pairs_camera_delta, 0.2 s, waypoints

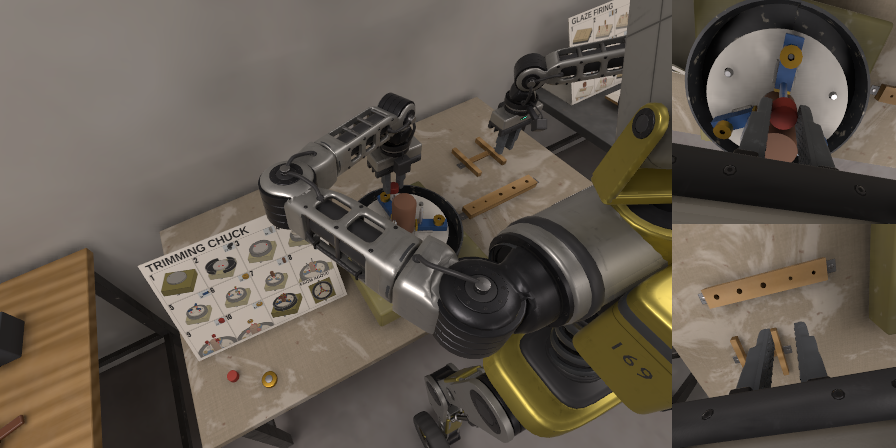R 442 -203 921, 12 58 80, -90 41 -16, 22. L 138 -93 845, 11 59 80, 90 -40 17, 25. Base. Camera 895, -12 -58 -80

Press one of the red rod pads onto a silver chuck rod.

R: position x=+0 y=+0 z=+0 | L: position x=+4 y=+10 z=+6 rotation rx=+0.2 ry=+0.0 rz=-0.1 grip=-25 | base forward=+0 left=+0 turn_left=+0.0
